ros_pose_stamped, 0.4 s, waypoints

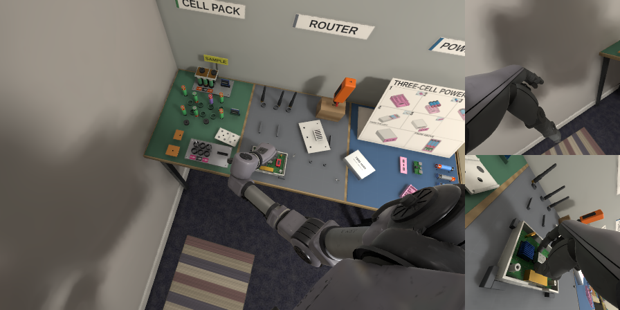R 348 -359 27, -32 -24 -92, 38 -92 11, 12, tips 14 28 124, 22 64 125, 5 45 63, -12 43 55, -28 40 51. L 196 293 218, 22 -20 -96, -89 -45 -11, 96, tips 15 12 123, 26 -105 124, 5 -106 125, -16 -106 122, -40 -102 103. Base. Camera 202 -37 909, 27 -24 -93, -66 -75 0
right_pose: {position: {x: 0.3484, y: -0.3594, z: 0.0268}, orientation: {x: 0.962, y: 0.178, z: -0.184, w: 0.089}}
right_gripper: {position: 0.0117}
right_thumb: {thumb_x: 0.0142, thumb_y: 0.0282, thumb_z: 0.1241}
right_index: {index_x: 0.0220, index_y: 0.0645, index_z: 0.1252}
right_middle: {middle_x: 0.0050, middle_y: 0.0453, middle_z: 0.0629}
right_ring: {ring_x: -0.0118, ring_y: 0.0431, ring_z: 0.0554}
right_little: {little_x: -0.0277, little_y: 0.0399, little_z: 0.0508}
left_pose: {position: {x: 0.1955, y: 0.2929, z: 0.2176}, orientation: {x: 0.838, y: -0.525, z: 0.147, w: 0.027}}
left_gripper: {position: 0.0960}
left_thumb: {thumb_x: 0.0150, thumb_y: 0.0120, thumb_z: 0.1231}
left_index: {index_x: 0.0259, index_y: -0.1054, index_z: 0.1244}
left_middle: {middle_x: 0.0050, middle_y: -0.1062, middle_z: 0.1253}
left_ring: {ring_x: -0.0161, ring_y: -0.1063, ring_z: 0.1217}
left_little: {little_x: -0.0397, little_y: -0.1020, little_z: 0.1032}
base: {forward: 0.0000, left: 0.0000, turn_left: 0.000}

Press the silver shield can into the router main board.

right_pose: {position: {x: 0.3473, y: -0.3596, z: 0.0379}, orientation: {x: 0.962, y: 0.178, z: -0.195, w: 0.069}}
right_gripper: {position: 0.0131}
right_thumb: {thumb_x: 0.0144, thumb_y: 0.0275, thumb_z: 0.1242}
right_index: {index_x: 0.0218, index_y: 0.0652, index_z: 0.1253}
right_middle: {middle_x: 0.0050, middle_y: 0.0445, middle_z: 0.0637}
right_ring: {ring_x: -0.0115, ring_y: 0.0419, ring_z: 0.0566}
right_little: {little_x: -0.0275, little_y: 0.0400, little_z: 0.0508}
left_pose: {position: {x: 0.1959, y: 0.2929, z: 0.2181}, orientation: {x: 0.840, y: -0.522, z: 0.147, w: 0.028}}
